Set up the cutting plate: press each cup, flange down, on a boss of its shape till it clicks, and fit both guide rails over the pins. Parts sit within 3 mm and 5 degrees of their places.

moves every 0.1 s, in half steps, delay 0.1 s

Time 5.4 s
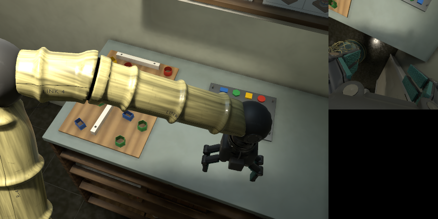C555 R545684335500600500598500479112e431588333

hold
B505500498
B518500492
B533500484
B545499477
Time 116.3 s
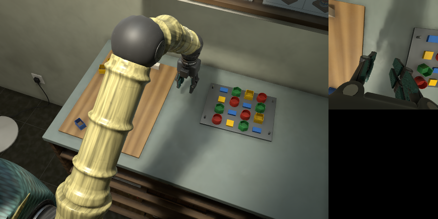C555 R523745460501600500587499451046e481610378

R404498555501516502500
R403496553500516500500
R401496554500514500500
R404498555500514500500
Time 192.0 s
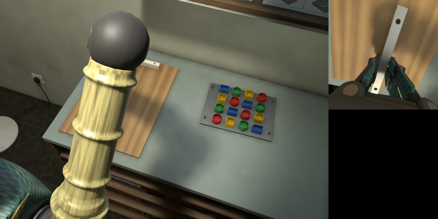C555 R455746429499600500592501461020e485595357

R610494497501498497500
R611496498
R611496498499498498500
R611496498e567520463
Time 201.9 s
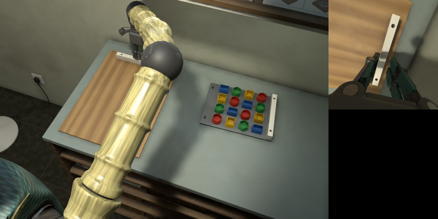C555 R476750507500600500535500594028e500648397

hold
R499512498
R498524497
R498532497501498502500
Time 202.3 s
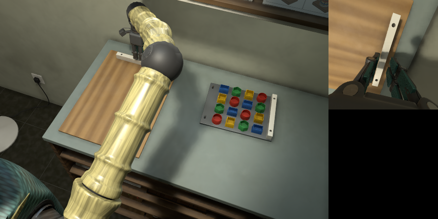C555 R476752507500600500535500594028e500649398

R499530498
R500522500500500500500e505516504
R498514501
R498510501
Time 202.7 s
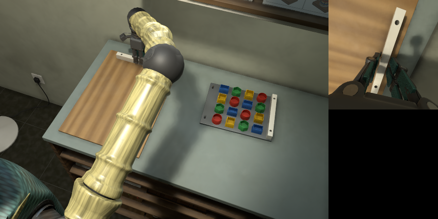C555 R476758506500600500534500594028e501652399

hold
hold
R499498498500500500488
hold
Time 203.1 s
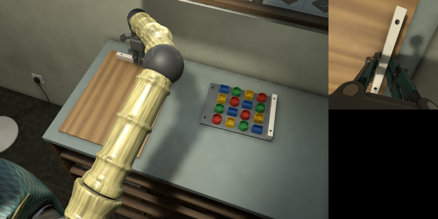C555 R476758506500600500534500594026e501652399

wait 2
R500498500
R500492500
R500484500
R500472500
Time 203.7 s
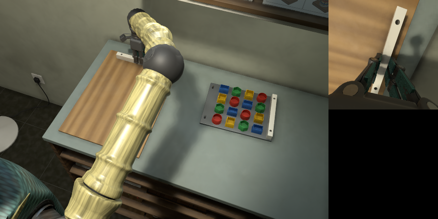C555 R476757506500600500534500594020e501651398

R501464497
R509458492500506500500
R519460485500512500500
R531470474500518500500
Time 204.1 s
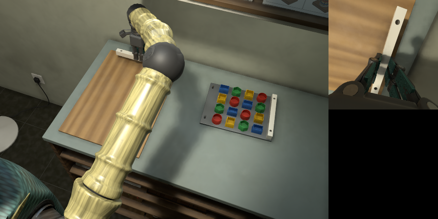C555 R477750505500600500537500593020e502646395

R543480463500524500500
R554488455500530500500e539472458
R561492448498536501500
R566496444498538501500
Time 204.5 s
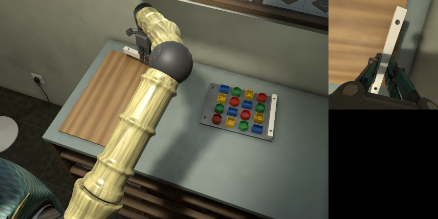C555 R487746497500600501555499584020e509640387

R564494446500538500500
R564494446500536500500
R564496446497536499500e534478454
R566498447497538499500
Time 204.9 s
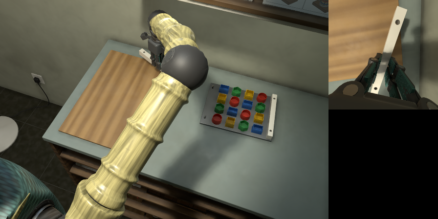C555 R502745485500600501576500565020e517633376

R566498447500538500500
R564494446500538500500
R563494444500538500500
R564498446500538500500e525484456
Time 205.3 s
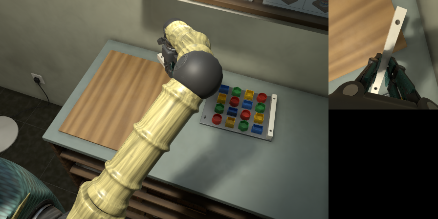C555 R516745473500600501592500540020e522628366

R566498447497536499500e525486456
R567500446497536499500
R564500446500538500500
R564504446500538500500
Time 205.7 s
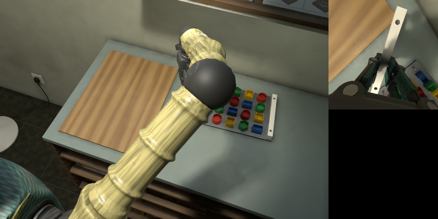C555 R531745461500600500599500513020e528625357

R563504447500536500500
R557510453500534500500e517496469
R549512459499530498500e516500474
R541514464497524499500e512500482
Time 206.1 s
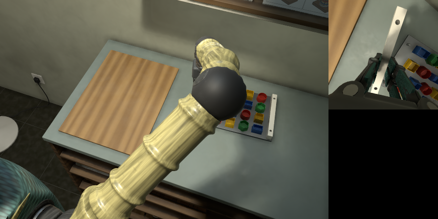C555 R544747451500600501599500486020e531624349

R534512472500518500500
R526512477500514500500
R516508484500512500500
R509504492
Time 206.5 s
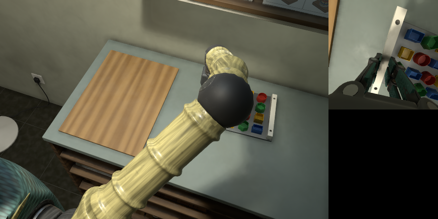C555 R551750444500600500596500473020e533624347

hold
R498498501499500498500
hold
hold
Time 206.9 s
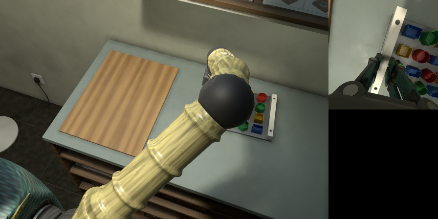C555 R552750444500600500596500471020e533623347

hold
R499498498
hold
R497496499
hold
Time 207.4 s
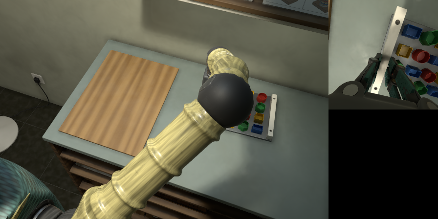C555 R552750444500600500596500471020e533623347

hold
hold
R499504503
R502508506500500500490
R501512504
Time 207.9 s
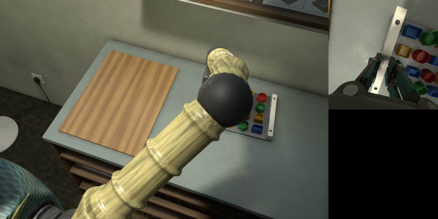C555 R552751445500600500596500471020e533624348

R501512502
R500510500
R497508499
R497510499
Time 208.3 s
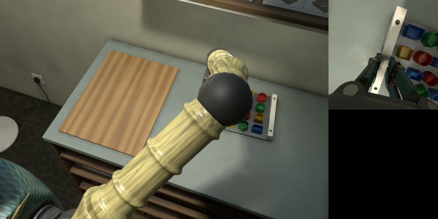C555 R552754445500600500596500471019e533625349

R497512499
R500512500501500502500
R500514500
R499512498
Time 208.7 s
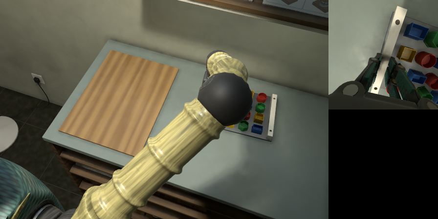C555 R552757445500600500596500471019e534627350

R497510499
hold
hold
R498504501500500500510
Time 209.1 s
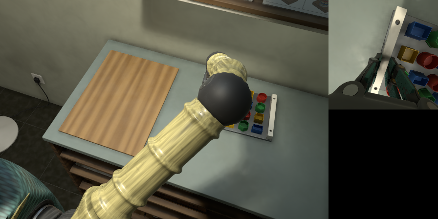C555 R552758445500600500596500471019e533627351

R498504501500500500508
hold
hold
R499494498
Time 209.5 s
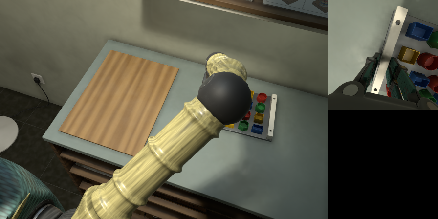C555 R552759445500600500596500471028e533627351

R499490498
R500482500
R500472500e501492484
R498458497e500484478
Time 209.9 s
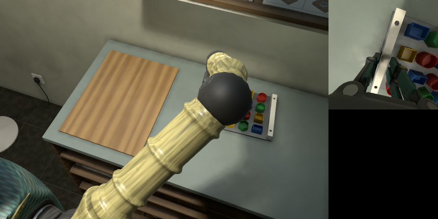C555 R552755445500600500596500471027e533626349

R495446489e495474472
R491434484500500500540e492466464
R488428476500500500540e491462455
R489426471500500500540e489460452
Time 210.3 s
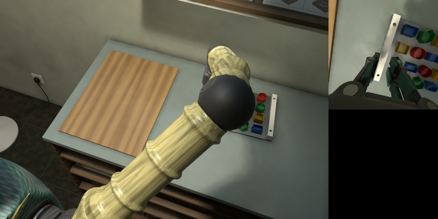C555 R551742442500600501596500471044e532619341

R489432466500500500540e489462452
R489442471500500500532e490468458
R488454476e493476466
R492468481e495484475
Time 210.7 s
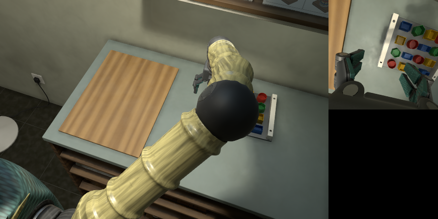C555 R548729435500600501596500471100e530612331

R494478485e495490482
R496486491e498494490
hold
hold
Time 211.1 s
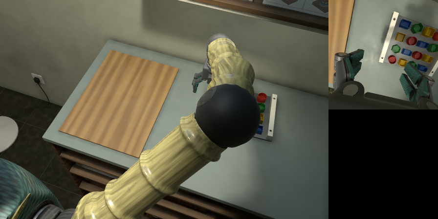C555 R548726433500600501596500471100e529610328

hold
hold
R499498498
hold
hold
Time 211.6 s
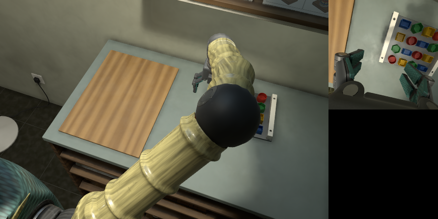C555 R548726433500600501596500471100e529610328

hold
hold
hold
hold
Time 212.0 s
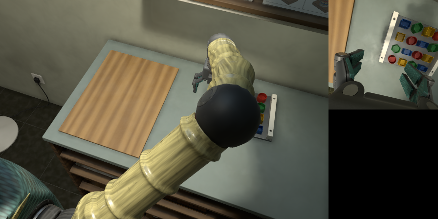C555 R548726433500600501596500471100e529610328

hold
hold
hold
hold
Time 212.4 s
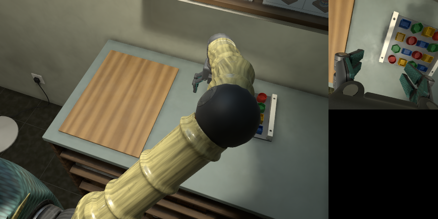C555 R548726433500600501596500471100e529610328

done
